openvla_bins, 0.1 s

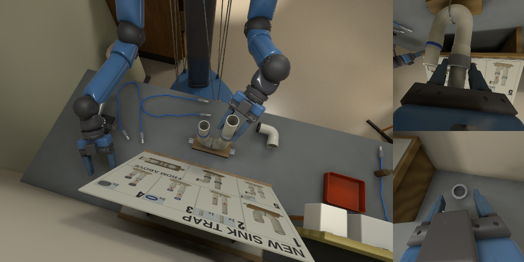R -330 137 692, 8 95 31, -99 10 -5, 70. L 101 1 620, -51 77 38, 75 62 -24, 50. Base. Camera 767, 0 -37 -93

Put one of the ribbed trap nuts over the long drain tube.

128 128 128 128 128 128 190 128 128 128 128 139 156 113 128 128 128
